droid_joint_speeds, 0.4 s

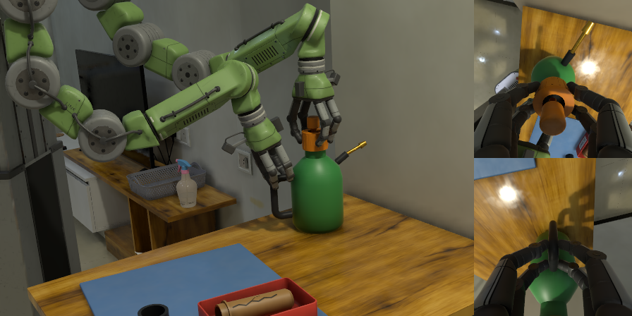R joints -25 -5 36 82 144 113 52, 516 11 132, 30 15 -94, -45 89 0, 10, tips 19 -12 146, 18 14 146, -18 13 145, -18 -13 146. L joints -16 30 24 61 66 -155 -137, 596 52 215, 0 0 -100, 78 -63 0, 39, tips 19 28 146, 18 -27 146, -18 -27 146, -18 28 146. Torso joints 796. Base. Camera 692 -1362 580, -19 94 -27, 98 17 -8

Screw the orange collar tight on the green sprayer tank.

[0.00, 0.00, 0.00, 0.00, 0.00, 0.00, 0.00, 1.00, 0.000, 0.000, 0.000, 0.000, 0.000, 0.000, 0.000, 0.000, 0.000, 0.000, 0.000, 0.000, 0.00, 0.03, -0.04, 0.01, 0.03, -0.03, -0.28, 0.70, 0.004, 0.063, 0.023, -0.005, -0.092, 0.042, -0.005, -0.095, 0.043, -0.005, 0.095, 0.039, -0.001, 0.000, 0.000, 0.000]
